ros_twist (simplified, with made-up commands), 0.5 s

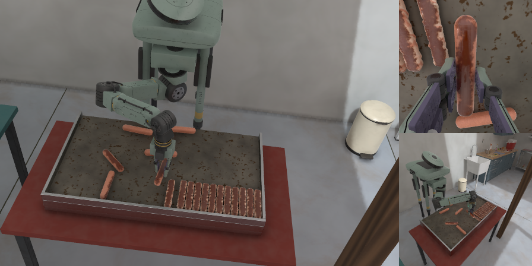R 709 27 80, -1 0 -100, -15 -99 0, 24. Base. Camera 1789 153 1284, -74 0 -68, -8 99 9

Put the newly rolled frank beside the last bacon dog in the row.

twist: {linear: {x: 0.056, y: -0.035, z: -0.026}, angular: {x: 0.01, y: 0.00, z: 0.24}}
gripper: {position: 0.022}
cmd_vel: {linear: {x: 0.000, y: 0.000}, angular: {z: 0.000}}
